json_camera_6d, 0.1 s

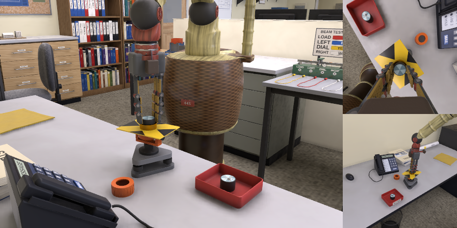R -67 3 891, 0 95 31, -90 13 -41, 38. Camera 441, 0 -95 -30
{"arm": {"position": [-0.067, 0.003, 0.891], "rotation": [0.426, 0.286, -0.858, -0.905, 0.131, -0.406], "gripper": 0.038}}

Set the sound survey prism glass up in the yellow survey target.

{"arm": {"position": [-0.066, 0.004, 0.890], "rotation": [0.426, 0.282, -0.859, -0.905, 0.131, -0.406], "gripper": 0.070}}
